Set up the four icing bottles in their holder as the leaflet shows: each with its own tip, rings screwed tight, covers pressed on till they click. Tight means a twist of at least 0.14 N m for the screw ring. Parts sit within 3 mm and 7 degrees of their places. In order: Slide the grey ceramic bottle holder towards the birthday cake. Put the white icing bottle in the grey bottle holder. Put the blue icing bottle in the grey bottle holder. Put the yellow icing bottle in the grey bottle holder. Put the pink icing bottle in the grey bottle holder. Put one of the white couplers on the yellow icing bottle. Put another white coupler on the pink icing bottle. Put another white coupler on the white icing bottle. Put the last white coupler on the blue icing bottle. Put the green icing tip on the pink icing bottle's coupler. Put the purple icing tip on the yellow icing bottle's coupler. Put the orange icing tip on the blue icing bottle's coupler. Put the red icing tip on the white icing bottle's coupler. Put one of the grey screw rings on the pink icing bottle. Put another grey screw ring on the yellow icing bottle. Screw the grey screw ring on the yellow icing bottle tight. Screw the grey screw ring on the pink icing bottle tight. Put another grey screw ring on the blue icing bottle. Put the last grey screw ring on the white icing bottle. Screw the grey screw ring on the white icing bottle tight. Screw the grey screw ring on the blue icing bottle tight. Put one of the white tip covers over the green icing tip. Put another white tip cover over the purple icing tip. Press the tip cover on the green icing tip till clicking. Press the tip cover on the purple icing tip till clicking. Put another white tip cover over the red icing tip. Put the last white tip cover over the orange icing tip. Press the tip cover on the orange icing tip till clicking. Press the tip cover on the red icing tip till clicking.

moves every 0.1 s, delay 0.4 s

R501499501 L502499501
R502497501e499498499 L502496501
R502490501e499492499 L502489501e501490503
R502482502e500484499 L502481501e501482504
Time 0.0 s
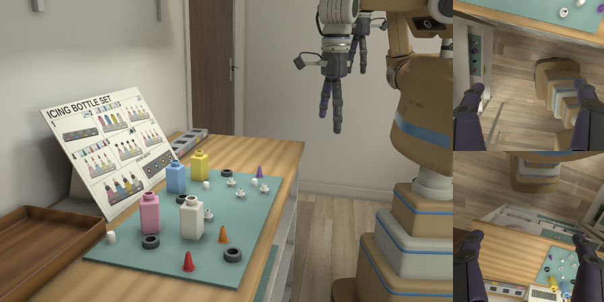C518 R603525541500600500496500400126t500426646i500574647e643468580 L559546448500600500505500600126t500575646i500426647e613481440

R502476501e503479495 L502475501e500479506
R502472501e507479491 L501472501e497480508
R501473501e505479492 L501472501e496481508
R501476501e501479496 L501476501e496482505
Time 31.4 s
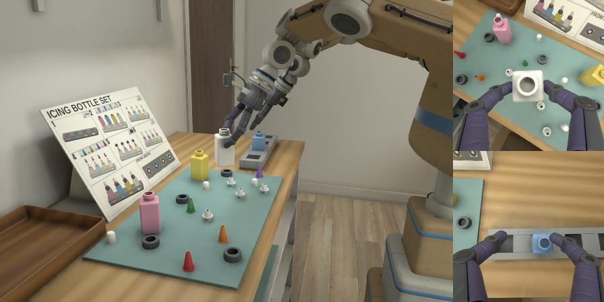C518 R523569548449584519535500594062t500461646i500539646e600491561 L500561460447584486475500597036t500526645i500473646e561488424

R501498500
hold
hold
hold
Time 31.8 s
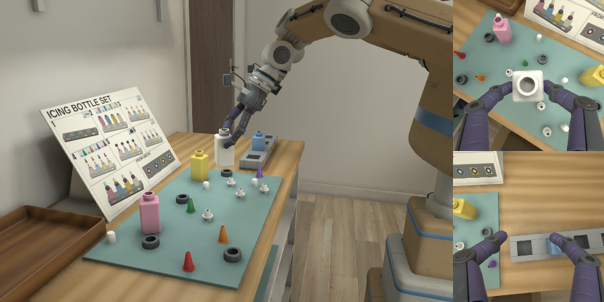C518 R518561540450584522540499592062t500461646i500539646e597489552 L500561460447584487475500597036t500526645i500473646e561488424

R502499500
R502499501
hold
hold
hold
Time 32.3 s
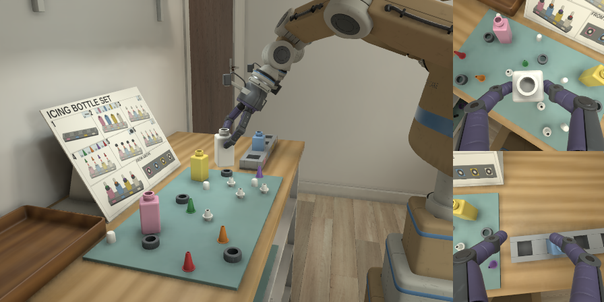C518 R518561540450584522539499592062t500461646i500539646e597489552 L500561460447584487475500597036t500526645i500473646e561488424

B500497497
B502489488
B505477475
B507466462
B508455451
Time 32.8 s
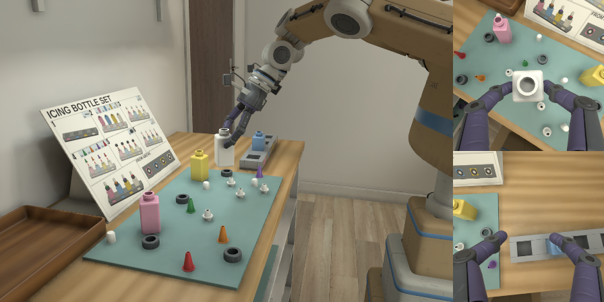C518 R519561541450584522540499592062t500461646i500539646e598489553 L500561460447584487475500597036t500526645i500473646e561488425

B508447441
B509442435
B510438432
B510436431
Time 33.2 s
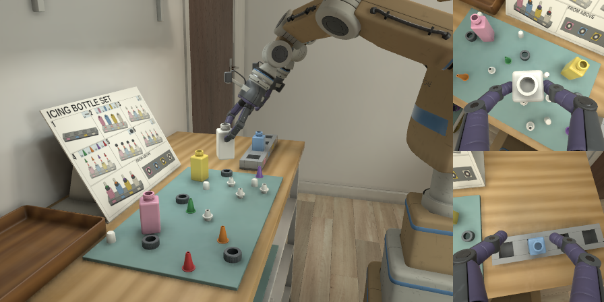C518 R527561563452584527548499588062t500461646i500539646e610489573 L501561485446584492484500599036t500526645i500473646e560488450

B509439433
B509441435
B508449444
B507458453
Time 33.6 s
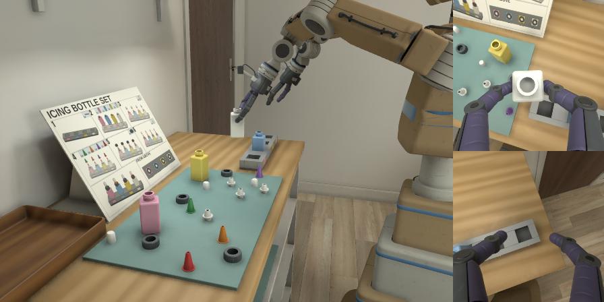C518 R554561611458584535564499577062t500461646i500539646e638489604 L514561540446584502504500600036t500526645i500473646e563487494

B506467464
B504479477
hold
hold
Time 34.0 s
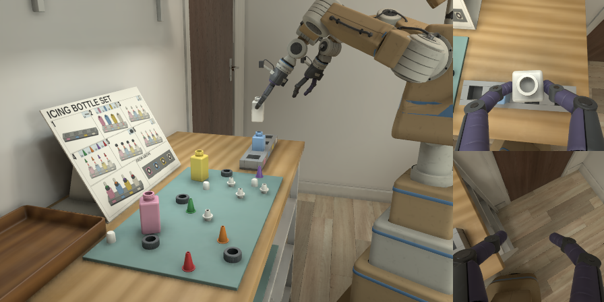C518 R588561651465584542577500564062t500461646i500539646e666489627 L535561588447584512522500598036t500526645i500473646e574487530

hold
hold
hold
hold
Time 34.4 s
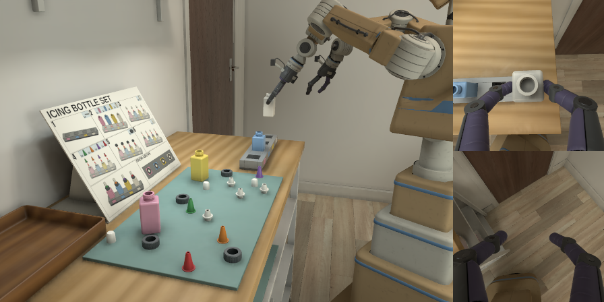C518 R600561661468584544581500559062t500461646i500539646e673489631 L543561601447584515527500596036t500526645i500473646e577487539

hold
hold
L500509497
L499520497
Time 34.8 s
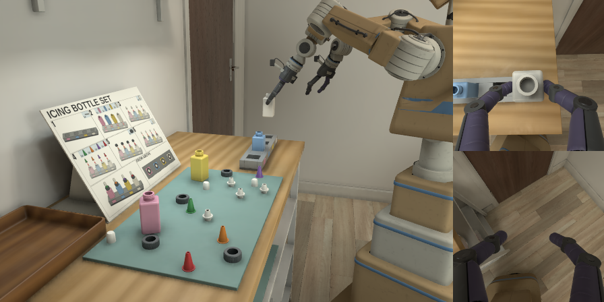C518 R599561661468584544580499559062t500461646i500539646e674489631 L543561601448584515527500596036t500526645i500473646e577488539

L498528497
L498529497
L499525497
L500519497
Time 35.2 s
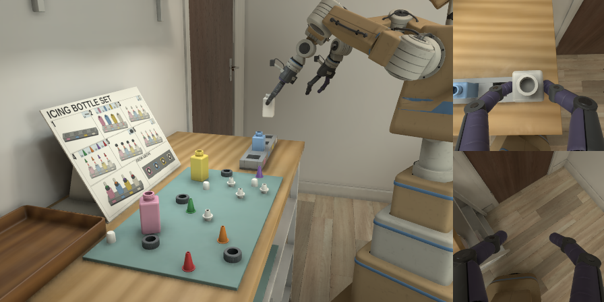C518 R599561660468584544580499559062t500461646i500539646e674489631 L542565600448584515527500596036t500526645i500473646e576490539

L501513498
L501509499
hold
L502500499
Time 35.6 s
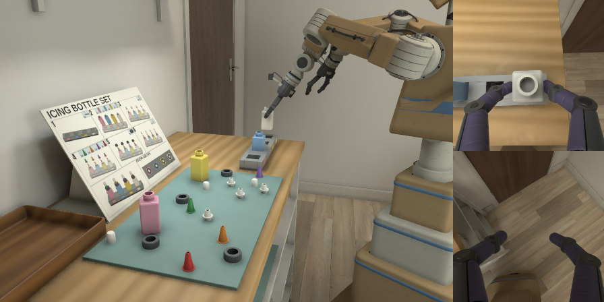C518 R599561660468584544580499559062t500461646i500539646e674489631 L541578600448584515527500596036t500526645i500473646e574497540

hold
L501498498
hold
L501500499
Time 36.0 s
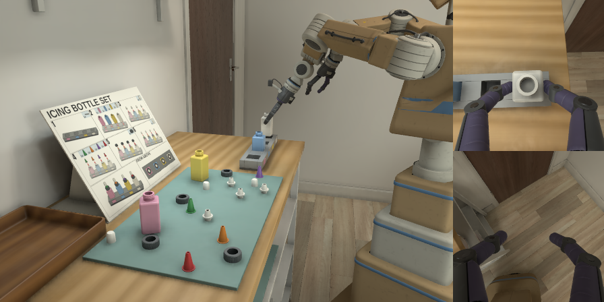C518 R599561660468584544580499559062t500461646i500539646e674489631 L541581600448584515527500596036t500526645i500473646e574499541

L502502500
L502505500
L501508499
L501511498
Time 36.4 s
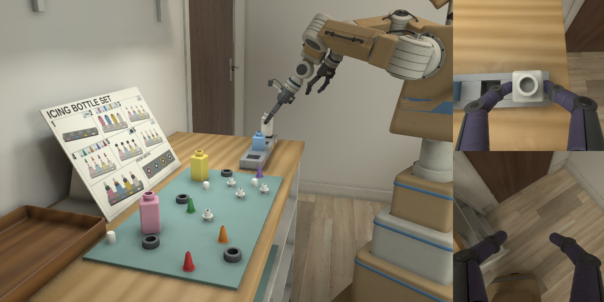C518 R599561660468584544580499559062t500461646i500539646e674489631 L541581600448584515527500596036t500526645i500473646e574499541

L501512498
L501510498
L501506498
L501502498
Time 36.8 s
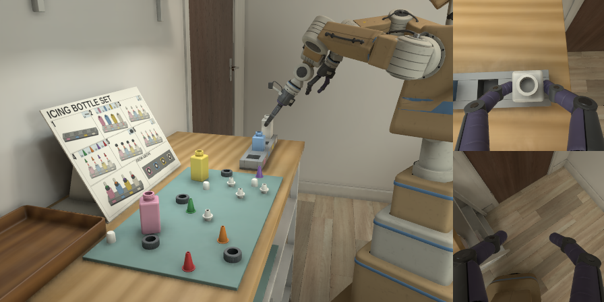C518 R599561660468584544580499559062t500461646i500539646e674489631 L541585600448584515527500596036t500526645i500474646e574502542

hold
hold
hold
R496499496500501500500 L500498498t500491498i500513497
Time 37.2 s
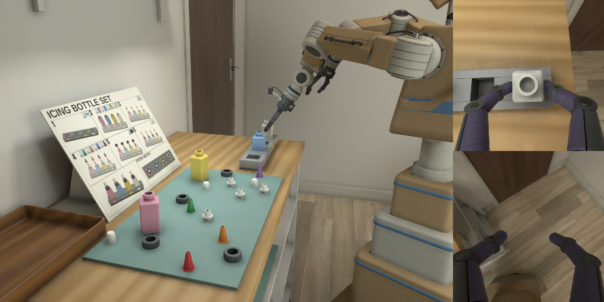C518 R599561660468584544580499559062t500461646i500539646e674489631 L541589600448584515527500596036t500526645i500474646e574504542

R491498494500502500500 Lt500499500i500501500
R489498493500502500500 Lt500502500i500498500
R490499493500502500500 L500496498t500504500i500496500
R490499494500503500500 L501487499t500510500i500490500
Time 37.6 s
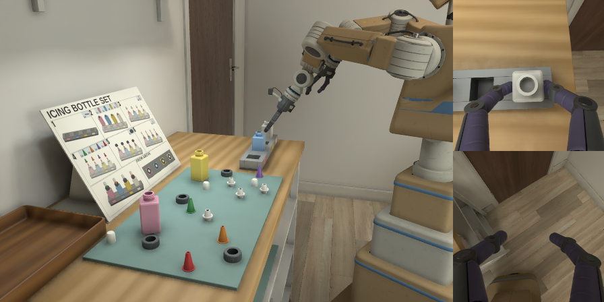C518 R599561660468584544581499559062t500461646i500539646e673489631 L542589600448584515527500596037t500526645i500473646e574504542

R490498494500503501500 L500477499t500512500i500490500
R490498493500502501500 L496468500t500508500
R491499493500502500500 L491462501500501500500t500503500
R495499495 L487461503500502500500
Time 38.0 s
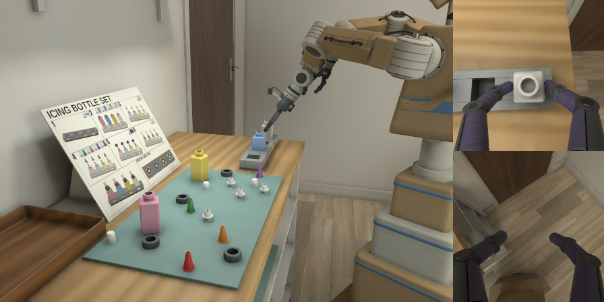C518 R593561658471584545583499555062t500461646i500539646e667490625 L541585600448584515527500596052t500535646i500467646e574503542

R499498498 L485463503499502500500
L486467503499502500500
L490475502500502500500
L495486500
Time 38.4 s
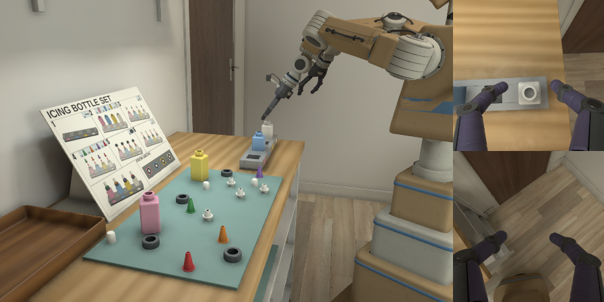C518 R589561656472584546584500553062t500461646i500539646e662492620 L537572601448584516529500596062t500540646i500462646e574494540

hold
L501498499
hold
hold
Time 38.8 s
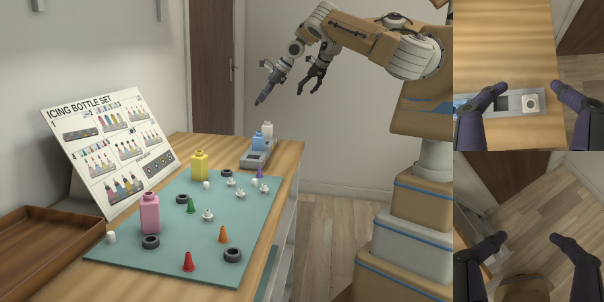C518 R589561656471584546584500554062t500461646i500539646e662492620 L533561602449584517532500595062t500540646i500462646e575490539

hold
hold
R503499499
L502499499
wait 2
